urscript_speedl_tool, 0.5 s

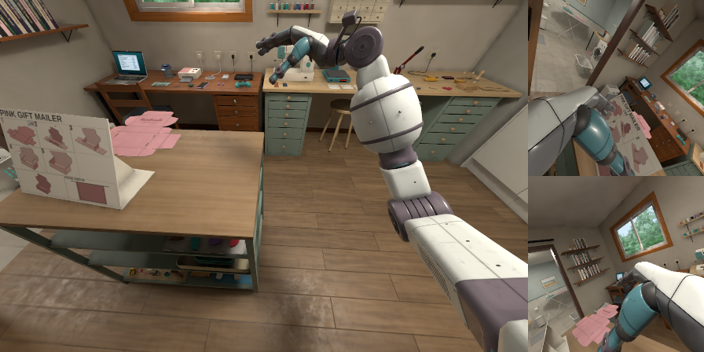R 12 139 604, -89 45 -7, -24 -35 90, 119, tips 21 -14 152, 30 130 154, 6 130 155. L -655 123 218, 43 44 79, 90 -16 -41, 119, tips 21 13 152, 30 -130 154, 6 -130 154. Base. Head -6 46. Camera 524, 0 72 70, 100 0 0

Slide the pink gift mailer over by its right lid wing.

speedl(in_tool([0.000, 0.000, 0.000, 0.00, 0.00, 0.00]), a=5) # right
rq_move(0) # right
set_thumb([0.000, 0.000, 0.000]) # right
set_index([0.000, 0.000, 0.000]) # right
set_middle([0.000, 0.000, 0.000]) # right
speedl(in_tool([0.000, 0.000, 0.000, 0.00, 0.00, 0.00]), a=5) # left
rq_move(0) # left
set_thumb([0.000, 0.000, 0.000]) # left
set_index([0.000, 0.000, 0.000]) # left
set_middle([0.000, 0.000, 0.000]) # left
set_base([0.034, -0.117, 0.161])
set_head([0.00, 0.00])
